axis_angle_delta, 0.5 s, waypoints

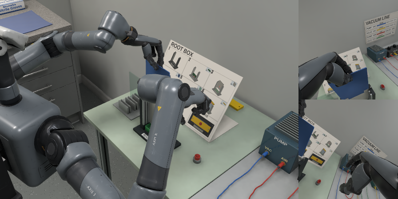R 370 -445 315, 23 -8 -97, 90 -37 24, 54, tips 17 11 124, 27 81 125, 6 82 125, -13 40 66. L 493 -228 354, -1 -39 -92, -97 23 -9, 0, tips 16 -40 123, 24 -53 125, 6 -54 124, -13 -42 57. Base. Camera -315 -785 943, 64 47 -60, 59 -81 0

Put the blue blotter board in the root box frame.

right position: 0.0 0.0 0.0; gripper: 5.4; thumb: 0.0 0.0 0.0; index: 0.0 0.0 0.0; middle: 0.0 0.0 0.0; ring: 0.0 0.0 -0.1
left position: -0.1 0.0 -2.0; rotation: -0.96 0.24 -0.12 0.2; thumb: 0.4 -2.6 -1.2; index: -0.1 1.5 -0.6; middle: 0.0 1.1 -0.6; ring: 0.0 0.1 0.0
